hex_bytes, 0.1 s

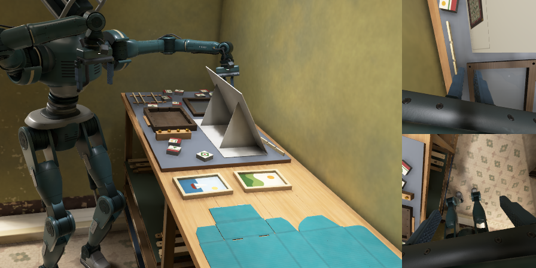R -328 414 1378, 0 100 0, -68 0 -74, 110. L 189 579 1974, 18 97 -15, -98 19 5, 19. Base. Camera 1590, 3 38 92, 100 -8 0

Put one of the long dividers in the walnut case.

80080080080080080000080B7468DC7E57686D9D41800800800
